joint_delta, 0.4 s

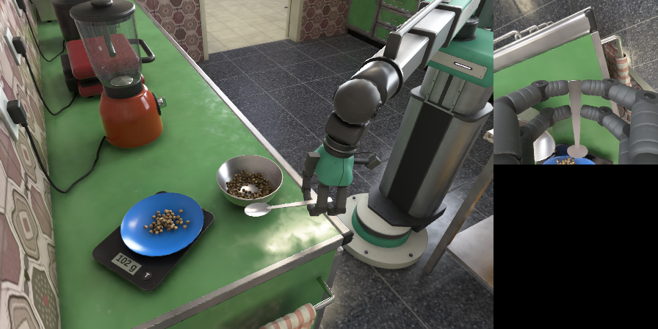R joints -19 167 167 -6 -85 -44, 849 249 76, 12 -6 -99, 45 89 0, 9, tips 18 -13 130, 18 12 129, -18 12 136, -18 -12 136. Torso joints 849. Camera 1241 569 598, -42 -63 -65, -83 56 0

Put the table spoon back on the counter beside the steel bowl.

R501500500501499500491t500504497i500493496m500490495r500511495 T471
